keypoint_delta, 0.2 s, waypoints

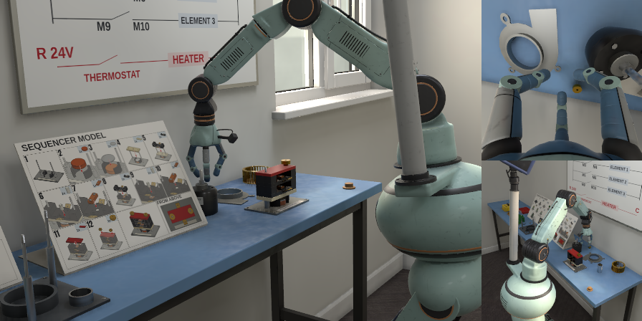R -113 354 1649, -1 99 10, -84 5 -54, 43, tips 0 -29 147, 25 15 147, -25 15 147. Base. Camera 445, -1 19 98, 100 4 0

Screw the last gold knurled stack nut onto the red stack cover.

R459519501467498526505500478t500500500i500500500m500500500 B500500500
